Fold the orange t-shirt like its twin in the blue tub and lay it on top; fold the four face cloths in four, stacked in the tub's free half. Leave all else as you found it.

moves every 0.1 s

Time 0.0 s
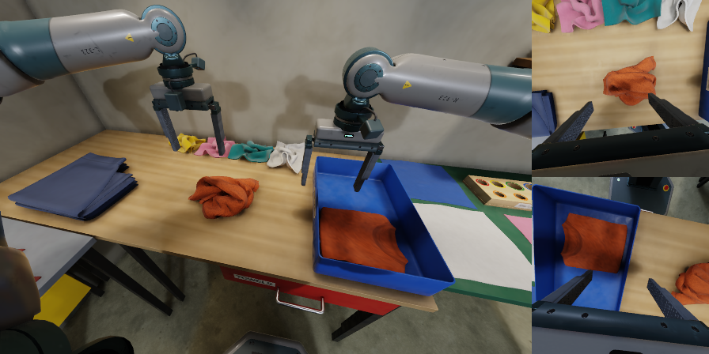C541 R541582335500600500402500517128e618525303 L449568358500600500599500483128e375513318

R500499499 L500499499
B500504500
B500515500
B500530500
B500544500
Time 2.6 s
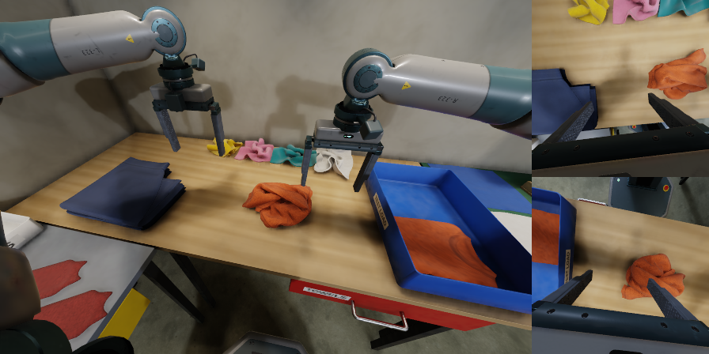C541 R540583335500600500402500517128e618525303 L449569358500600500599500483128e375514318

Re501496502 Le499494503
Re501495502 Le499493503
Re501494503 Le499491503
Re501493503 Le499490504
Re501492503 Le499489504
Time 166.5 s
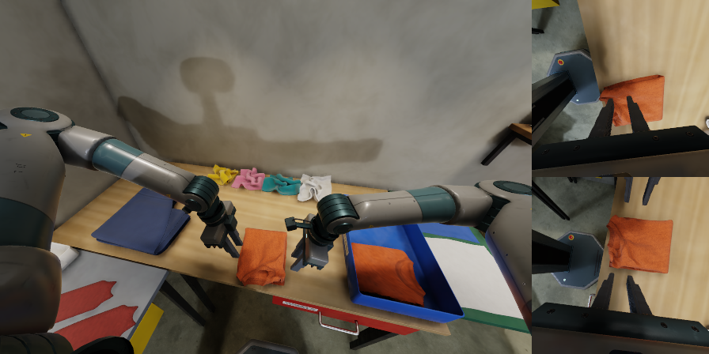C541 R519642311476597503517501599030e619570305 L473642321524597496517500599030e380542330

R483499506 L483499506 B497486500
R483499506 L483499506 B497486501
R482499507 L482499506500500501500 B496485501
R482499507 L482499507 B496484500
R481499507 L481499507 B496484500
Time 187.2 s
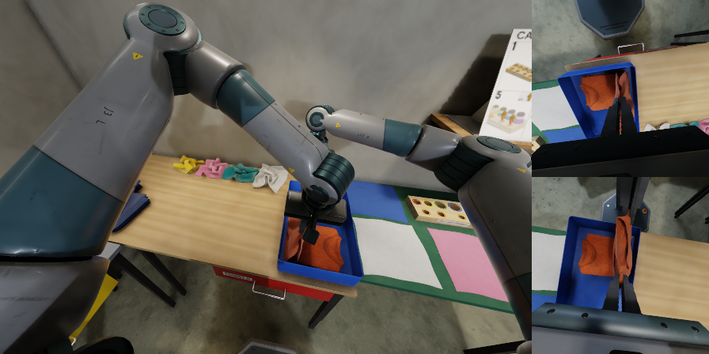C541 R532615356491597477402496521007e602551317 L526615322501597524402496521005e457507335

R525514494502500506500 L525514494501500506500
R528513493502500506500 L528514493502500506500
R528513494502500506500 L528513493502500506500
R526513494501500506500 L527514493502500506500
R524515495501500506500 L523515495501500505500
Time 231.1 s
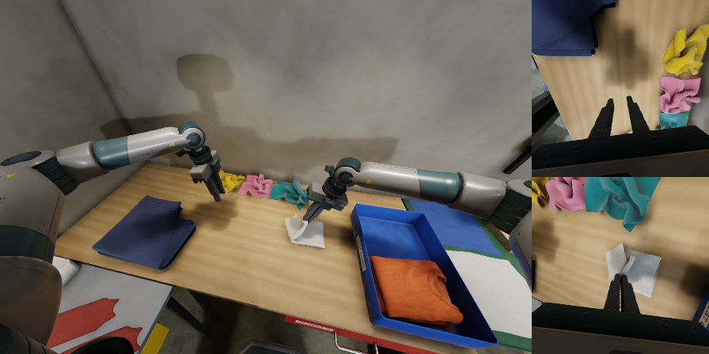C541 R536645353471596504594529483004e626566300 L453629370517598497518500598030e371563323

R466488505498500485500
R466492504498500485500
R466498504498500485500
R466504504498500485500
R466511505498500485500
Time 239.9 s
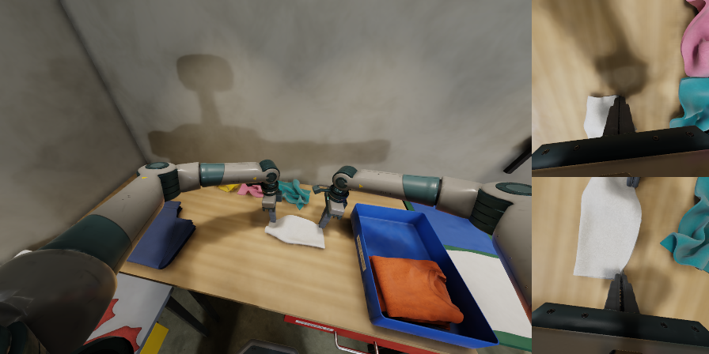C541 R558665359488599497517505598003e622570303 L506666367509599493517505598000e421584342

L499496498500500500512
L499491497500500500525
L499485496
L499481495500500500513
L499481495
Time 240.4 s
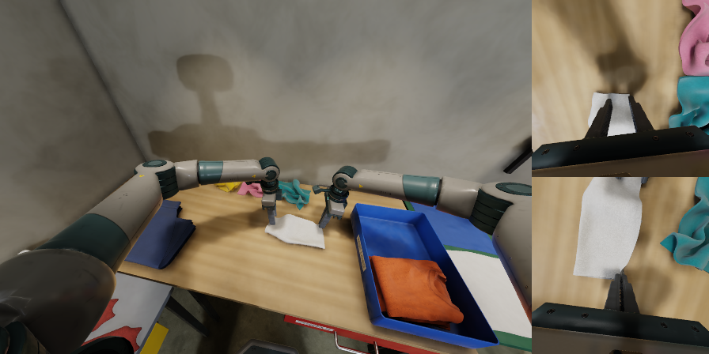C541 R558665359488599497517505598003e622570303 L506662366509599493517505598038e420582342

L499484495
L499489496
hold
hold
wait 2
L500504502501500501500
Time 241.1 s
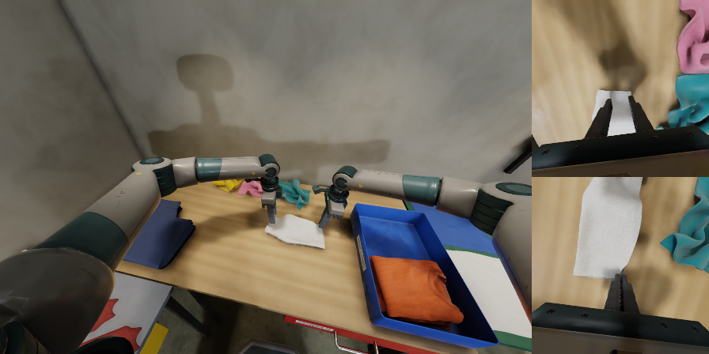C541 R558665359488599497517505598003e622570303 L506658365509599493517506598038e419580343

L500508504502500502500
L501515506502500503500
L502519508502500504500
L502519508502500504500
L501516507502500504500
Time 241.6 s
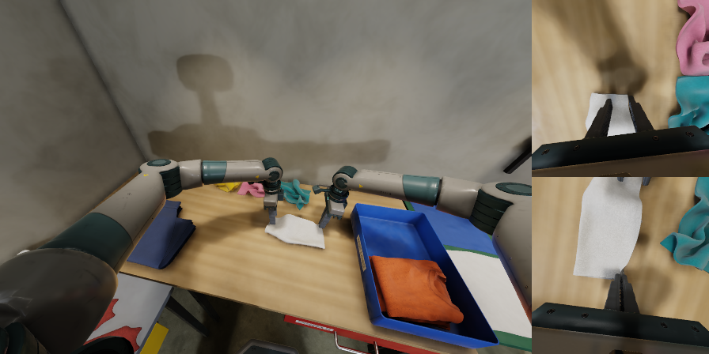C541 R558665359488599497517505598003e622570303 L506664367505600495517504598038e423582343

L500510505
hold
L499501501501500500497
L499501500
hold
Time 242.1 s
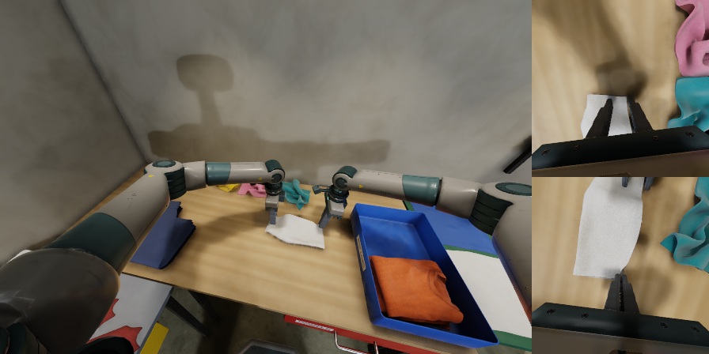C541 R558665359488599497517505598003e621570303 L506666369503600496517503598036e426583343

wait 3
L499501498500500500490
L499501497500500500490
L499501496500500500490
L498502495500500500490
L498502494500500500490
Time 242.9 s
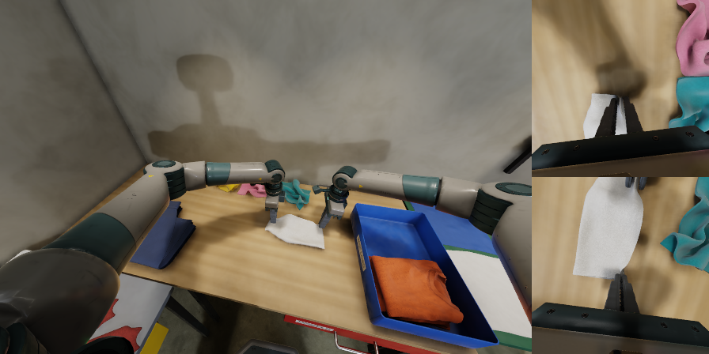C541 R558665359488599497517505598003e621570303 L506666368503600496517504598016e425583343

L498502495501500500492
L498502495500500500493
hold
hold
L499502498
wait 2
R499495497 L498497496501500499500
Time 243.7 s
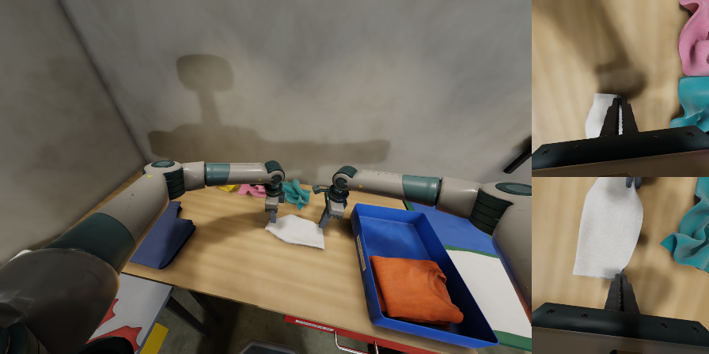C541 R558665359488599497517505598003e621570303 L506666367503600496517504598007e425583343

R498490494501500499500 L498490493501500498500
R498479489502500499500 L497479490501500497500
R497470485503500499500 L497467487501500496500
R497461482 L496458485501500496500
R497456482503500500500e512475493 L495453484501500497500
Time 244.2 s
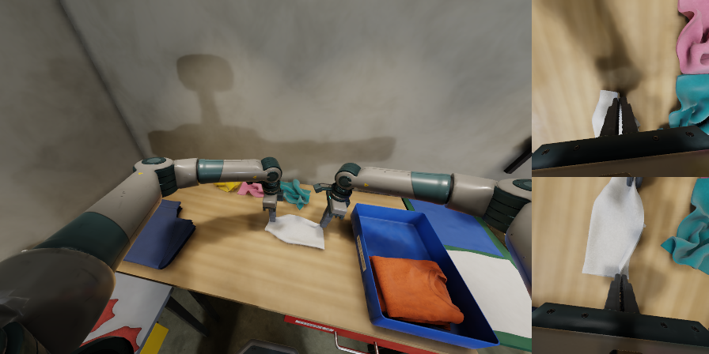C541 R557657355489599499517503598003e625565301 L505658364507600497517501598006e419579343

R497454484e510474494 L496451487501500497500
R498454489502500500500e508474495 L496452490501500497500
R499457494e504476498 L498455495
R500459499 L498457500
R501459504 L499458505
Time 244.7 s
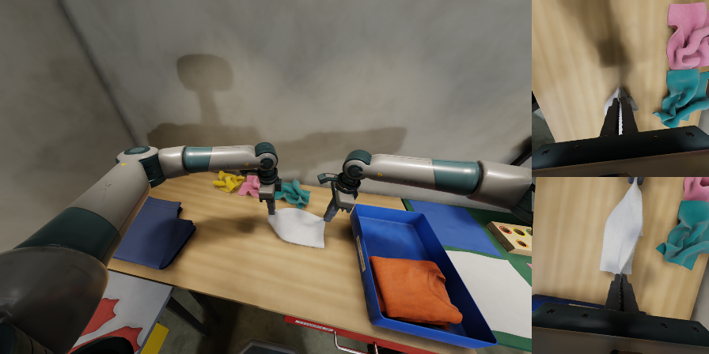C541 R557641351489599502517500598003e629556298 L504641361511599499517499598006e414571344

R500459508 L500458508
R501459511 L500459511
R501459513 L501460512
R501460513 L501460513
R502461514 L501461514
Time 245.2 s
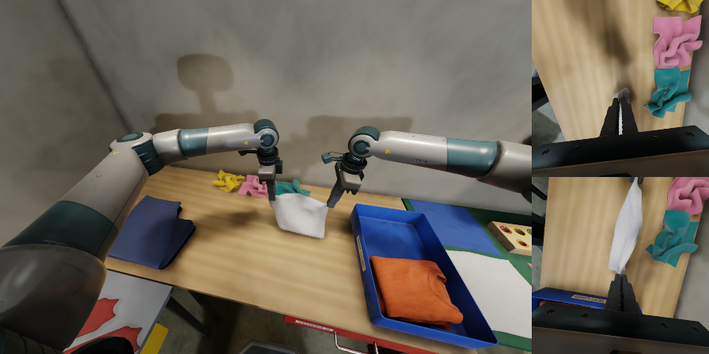C541 R557624356489599502517500598003e628547299 L504624365511599498517500598006e415562345

R502461515 L501461515
R502460516 L501460516
R502460517 L501460517
R502461517 L501462517
R502468514e489482506 L501468515
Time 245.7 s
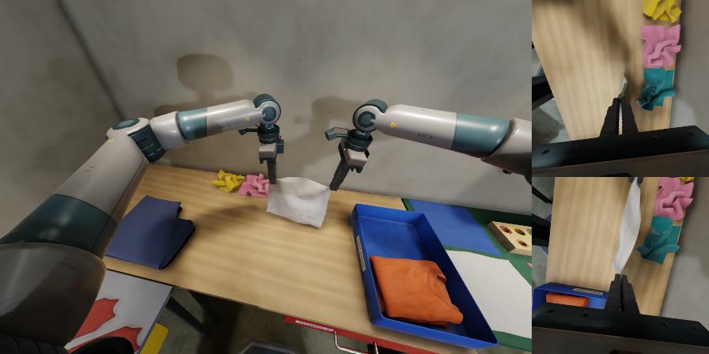C541 R558609362489599501517501598003e625540301 L505609372511599498517500598006e418553346

R502475511e491486505 L501475511
R501485506 L500484506
hold
hold
hold
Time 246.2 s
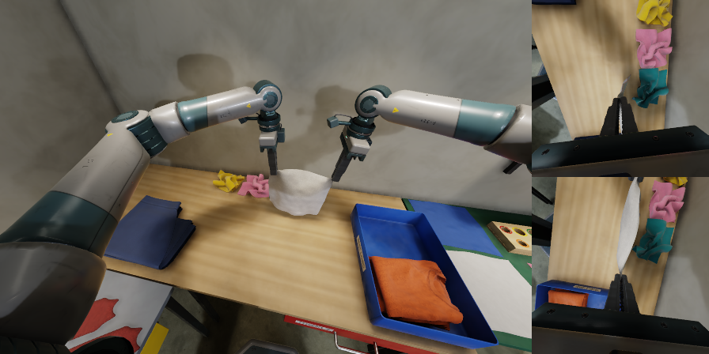C541 R559603365489599501517501598003e624536301 L505603375510599498517500598006e420549346

hold
hold
hold
hold
hold
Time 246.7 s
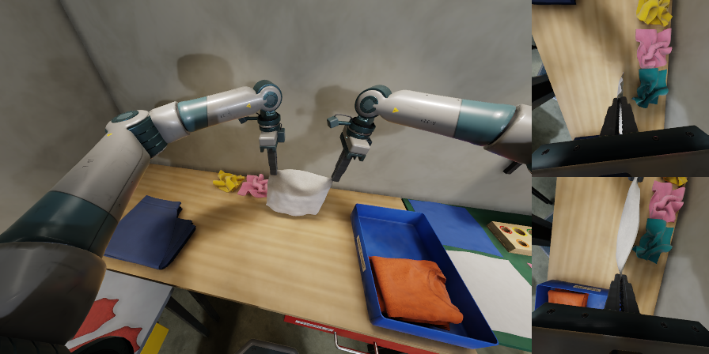C541 R559603365489599502517500598003e624536301 L505603375510599498517500598006e420549346

hold
hold
hold
hold
hold
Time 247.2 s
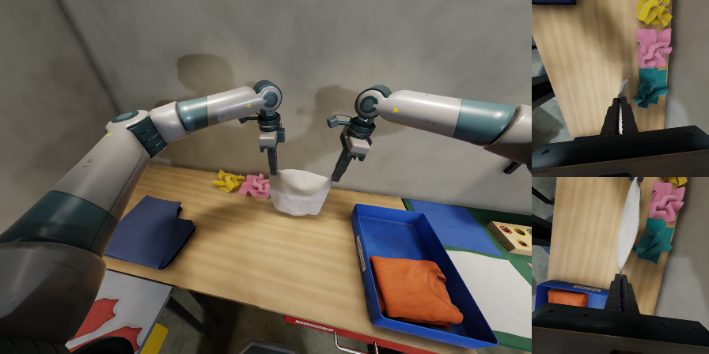C541 R559603365489599502517500598003e624536301 L505603375510599498517500598006e420549346

hold
hold
hold
hold
R499498499
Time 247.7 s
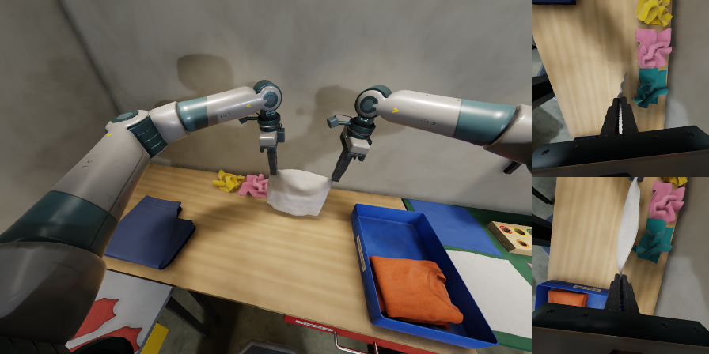C541 R559603365489599502517500598003e624536301 L505603375510599498517500598006e420549346

hold
hold
hold
hold
hold
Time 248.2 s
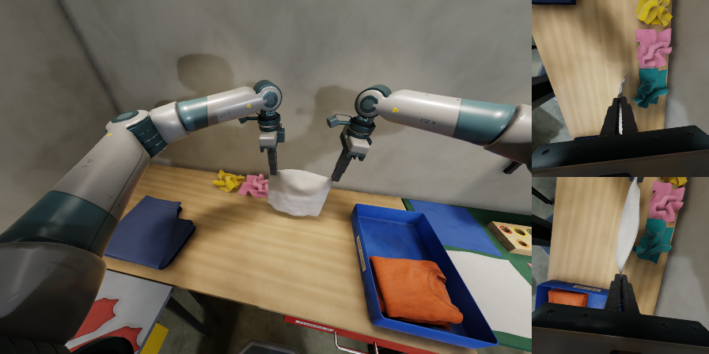C541 R559603366489599502517500598003e624536301 L505603375510599498517500598006e420549346

hold
hold
hold
hold
hold
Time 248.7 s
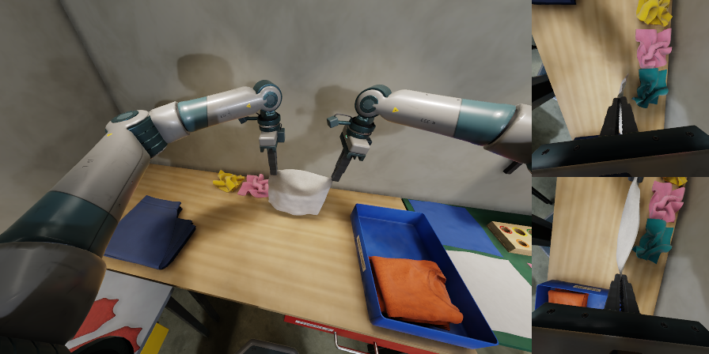C541 R559603366489599502517500598003e624536301 L505603375510599498517500598006e420549346

hold
hold
hold
hold
hold
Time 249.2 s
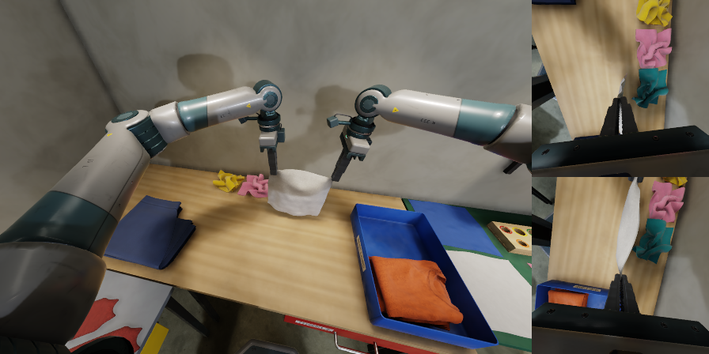C541 R559603366489599502517500598003e624536301 L505603375510599498517500598006e420549346

hold
hold
hold
hold
hold
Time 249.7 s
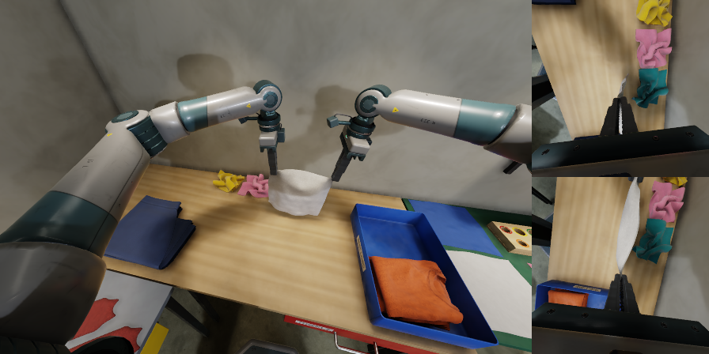C541 R559603366489599502517500598003e624536301 L505603375510599498517500598006e420549346

hold
R500505496 L498508496
R501511492 L497517492
R501519486 L495529487
R500523482 L494535483
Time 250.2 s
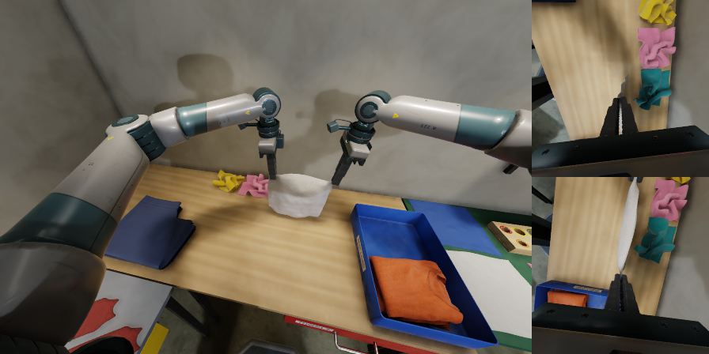C541 R559607363489599502517500598003e625538301 L504608373510599499517500598006e418552346

R498525478 L494536480e488520497
R497526476 L494532478e489518497
R496526475 L495529477e490516497
R495526473 L495527475
R495526472 L495525474
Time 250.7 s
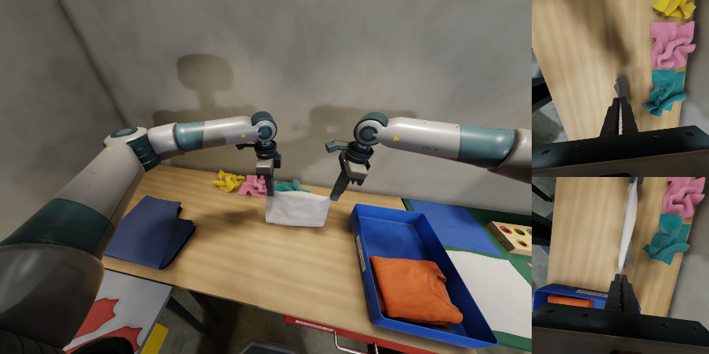C541 R558617354489599502517500598003e629543298 L503621364510599499517499598006e413559345

R495526470 L495523473
R495525470 L494523472
R495524469 L495523471
R495523469 L495522470
R494522467 L495522469
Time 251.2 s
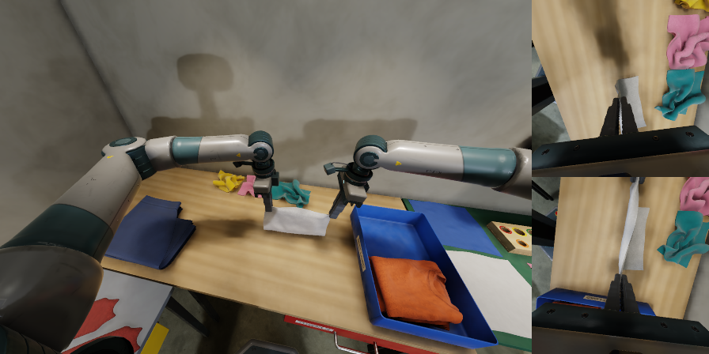C541 R556628343489599502517500598003e633548295 L501631354511599499517499598006e410565343

R494523465 L494523467
R494522464e506512494 L493523466
R494521465e505510495 L494522466
R494518467 L494519469
R495514474 L495516474
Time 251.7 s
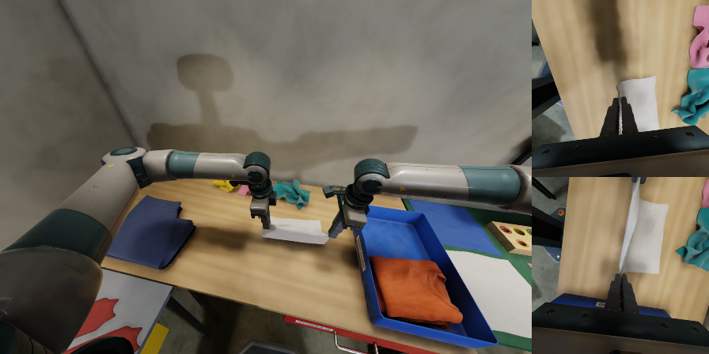C541 R554636329489599502517500598003e636553292 L498640341511599499517499598006e407571342

R496510480 L496511481
L498506488
hold
L499500497499500500500
hold
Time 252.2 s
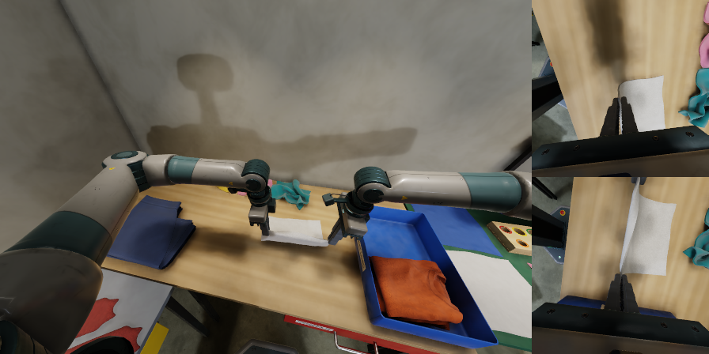C541 R553638326489599502517500598003e636554291 L498642337511599498517500598006e406574341

hold
hold
hold
R500499502498500500500 L500500501499500500500
R500499507496500500500 L500501504497500501500
R501499515495500501500 L500502509495500501500
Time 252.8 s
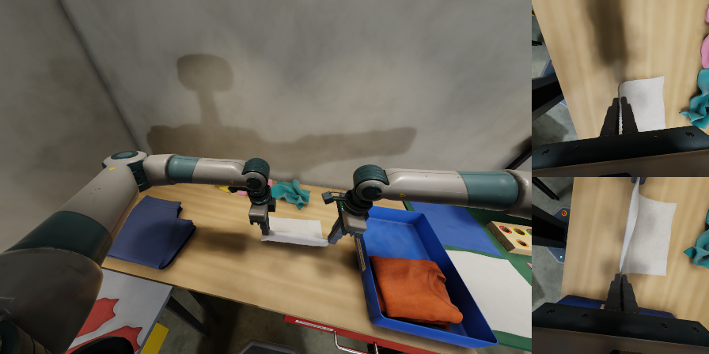C541 R553638327489599499517503598003e636554292 L498642338510599496517502598006e406574341

R502499522494500501500 L500503514494500501500
R503499527494500501500 L500503517494500501500
R503498529494500501500 L501504519494500501500
R503500529493500501500 L501504519493500501500
R503502528492500501500 L501505520492500501500
